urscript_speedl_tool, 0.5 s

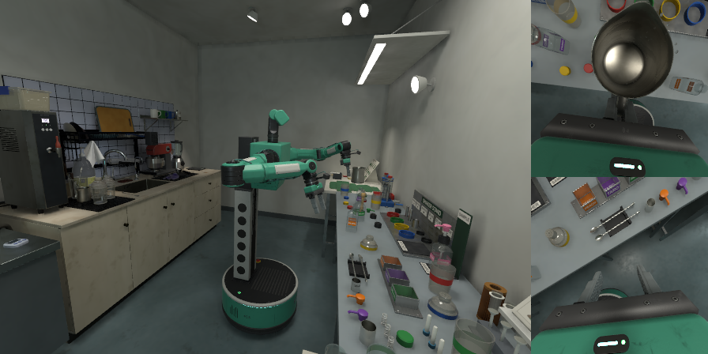R 275 366 1073, 32 91 -25, -60 -1 -80, 64. L 619 302 1683, 24 97 -7, -32 1 -95, 8. Base. Camera 605, 1 20 98, 100 -4 0

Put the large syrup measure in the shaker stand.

speedl(in_tool([-0.050, 0.112, 0.111, -0.14, 0.04, 0.32]), a=5) # right
rq_move(107) # right
speedl(in_tool([0.097, 0.084, 0.079, 0.00, -0.09, 0.03]), a=5) # left
rq_move(255) # left
set_base([0.000, 0.000, 0.000])
